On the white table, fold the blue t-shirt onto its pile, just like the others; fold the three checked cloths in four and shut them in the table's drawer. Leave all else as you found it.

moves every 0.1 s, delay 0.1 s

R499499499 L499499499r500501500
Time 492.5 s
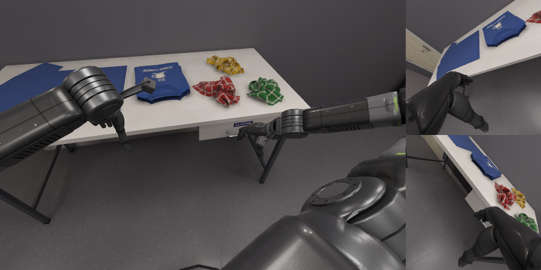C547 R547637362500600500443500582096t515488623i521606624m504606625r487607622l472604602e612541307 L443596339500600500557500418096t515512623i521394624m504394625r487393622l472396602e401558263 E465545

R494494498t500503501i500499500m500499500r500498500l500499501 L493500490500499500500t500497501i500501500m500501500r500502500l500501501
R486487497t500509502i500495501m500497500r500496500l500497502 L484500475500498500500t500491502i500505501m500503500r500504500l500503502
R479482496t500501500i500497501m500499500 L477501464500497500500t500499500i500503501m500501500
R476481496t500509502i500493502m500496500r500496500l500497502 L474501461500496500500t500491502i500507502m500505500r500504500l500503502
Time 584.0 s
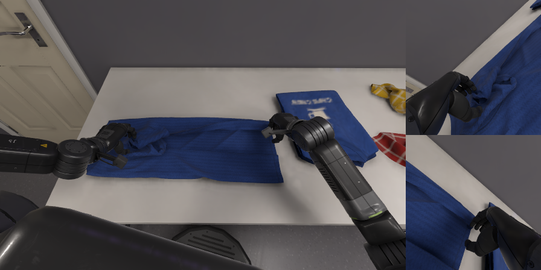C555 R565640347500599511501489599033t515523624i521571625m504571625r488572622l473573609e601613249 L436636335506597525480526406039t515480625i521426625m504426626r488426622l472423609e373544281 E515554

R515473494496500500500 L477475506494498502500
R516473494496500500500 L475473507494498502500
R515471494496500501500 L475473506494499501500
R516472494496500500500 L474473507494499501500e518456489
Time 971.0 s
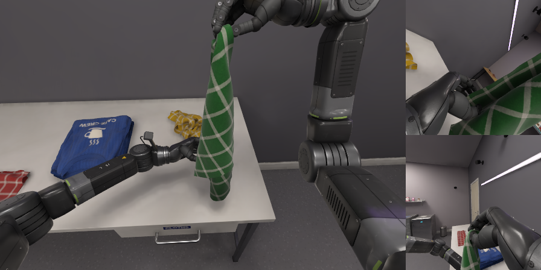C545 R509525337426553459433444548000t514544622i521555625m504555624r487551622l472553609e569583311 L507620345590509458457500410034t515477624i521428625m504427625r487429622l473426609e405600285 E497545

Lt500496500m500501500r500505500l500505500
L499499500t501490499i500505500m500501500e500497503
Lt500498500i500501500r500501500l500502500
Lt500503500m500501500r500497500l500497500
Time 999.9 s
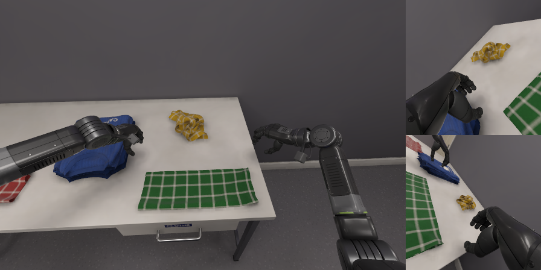C545 R556633368474594523431465563039t515520624i521574626m504574625r488575621l472577609e589620271 L437634368502600508479509403045t515483624i521423626m504423626r488423622l472421609e381573280 E497545

B551505499
B543505499
B532504499
B521502499
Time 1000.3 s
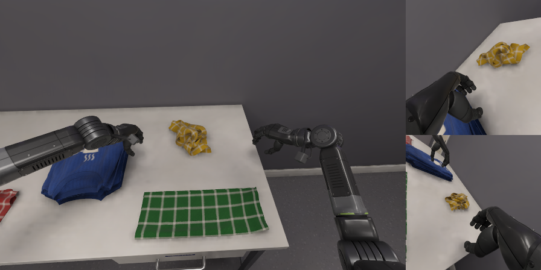C545 R557634366474594523431466563039t515520624i521574626m504574625r488575621l472577609e590620268 L437634366502600508479508403045t515483624i521423626m504423626r488423622l472421609e381572277 E497545

hold
hold
hold
hold
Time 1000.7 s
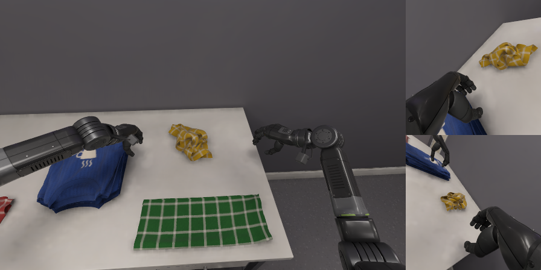C545 R557633366474594523431465563039t515520624i521574626m504574625r488575621l472577609e590621268 L437633366502600508479508403045t515483624i521423626m504423626r488423622l472421609e381572277 E497545

hold
hold
hold
hold
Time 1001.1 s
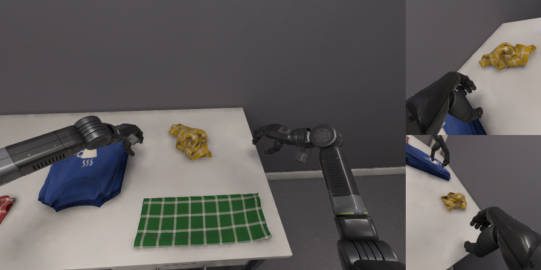C545 R557634367474594523431465563039t515520624i521574626m504574625r488575621l472577609e589620270 L437634367502600508479508403045t515483624i521423626m504423626r488423622l472421609e381572279 E497545

hold
hold
R485501504498506498500t500501500i500499500m500499500r500499500l500499500
R469502509495511496500t500503500i500497500m500497500r500497500l500497500
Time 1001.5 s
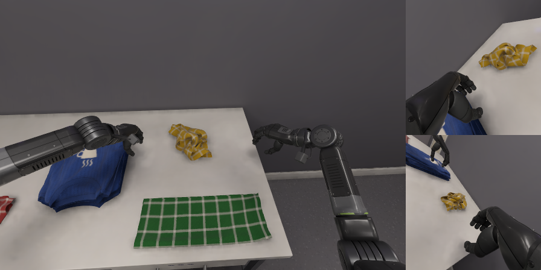C545 R556633367474594523431465563039t515520624i521574626m504574625r488575621l472577609e589620270 L437633367502600508479508403045t515483624i521423626m504423626r488423622l472421609e381572279 E497545

R459502511494514495500t500505500m500499500
R460501512495514495500t500502500i500497500m500498500
R461502511495514496500t500502500i500497500r500498500l500498500
R463502511495514496500t500507499i500495499m500497500r500497500l500497500
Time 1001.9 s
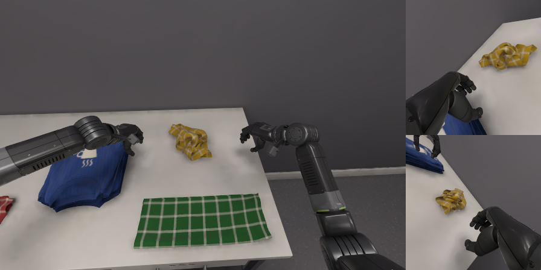C545 R543635371484597519441475577033t515523624i521571626m504572625r488572621l472574609e581622274 L437634367502600508479508403045t515483624i521423626m504423626r488423622l472421609e381572279 E497545

R464504509495514496500t500501500i500498500m500499500e473498516
R465506508495513496500t500505499i500497499m500498499e483493517
R467509507495512497500t500498500i500501500m500499500e490490517
R468511506495512498500t500499500m500498500r500499500l500499500e490489518
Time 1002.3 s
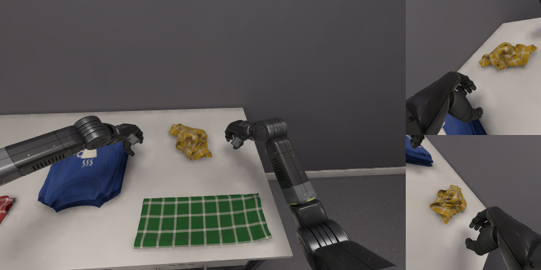C545 R529637376493599514456484588027t515527624i521567625m504570625r488569621l472571609e570621281 L437634367502600508479508403045t515483624i521423626m504423626r488423622l472421609e382572279 E497545

R470512506495512498500t500501500i500499500m501500500e489489518
R471513505495512498500t500500501i500500501m500499500e487488519
R473513505495511499500t500503500i500499500m500499500e485487518
R477513504496510499500t500499500i500501500e484489514
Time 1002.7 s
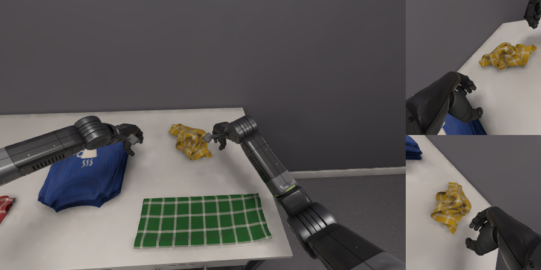C545 R516642378498600507471492595025t515527624i521567625m504568625r488568621l472571609e566616288 L437633367502600508479508403045t515483624i521423626m504423626r488423622l472421609e381572279 E497545

R484513503498507499500e486493509
R490514501
R497515500
R499515500
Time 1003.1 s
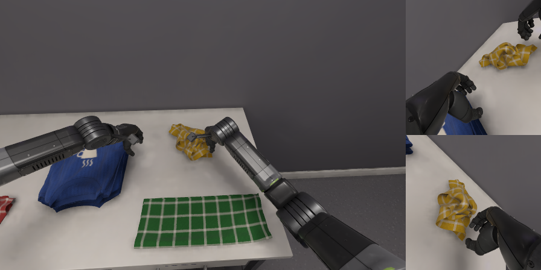C545 R508649380500600504481497598026t515526624i521567625m504567625r488568621l472570609e561613292 L437634367502600508479508403045t515483624i521423626m504423626r488423622l472421609e382572279 E497545

R501510499
hold
hold
hold
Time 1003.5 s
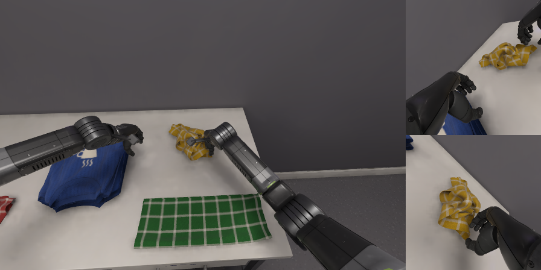C545 R508653380500600504481496598026t515526624i521568625m504567625r488568621l472570609e560614291 L437634367502600508479508403045t515483624i521423626m504423626r488423622l472421609e382572279 E497545

hold
hold
hold
R502498500
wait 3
R500505498
R500511498
